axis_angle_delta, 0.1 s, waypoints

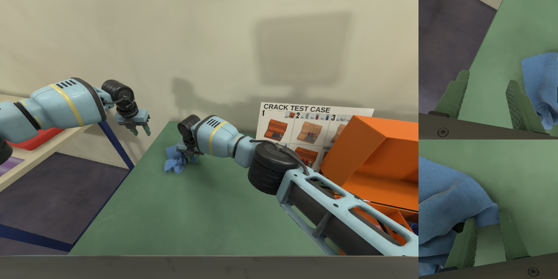R 562 76 17, 5 2 -100, -14 -99 -3, 28. L 621 303 135, 17 1 -99, -1 -100 -1, 47. Base. Head 0 44. Camera 148 0 550, 72 0 -70, 0 -100 0

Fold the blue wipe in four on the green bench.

right position: 0.0 0.0 -0.5; rotation: -0.17 -0.99 -0.04 0.6
left position: 0.0 0.0 0.0; rotation: 0.37 0.91 -0.16 0.2
base: 0.0 0.0 0.0
head: 0.0 0.1
